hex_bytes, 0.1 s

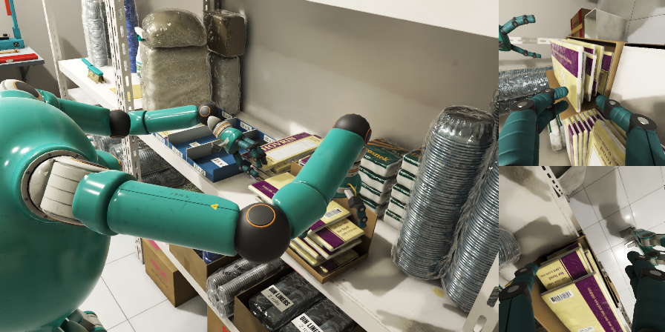R 216 555 715, 0 100 1, -97 0 -23, 126, tips 0 -75 145, 12 74 146, -12 74 146. L 53 596 1035, 67 45 -58, -27 89 38, 40, tips 0 29 145, 12 -28 147, -12 -28 147. Base. Camera 1564, 3 50 87, 100 -5 0

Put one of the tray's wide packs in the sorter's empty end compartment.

8008008008008008000008008008008008008008008008007E47F4832800800800AEA800800800800800800800800800800800800
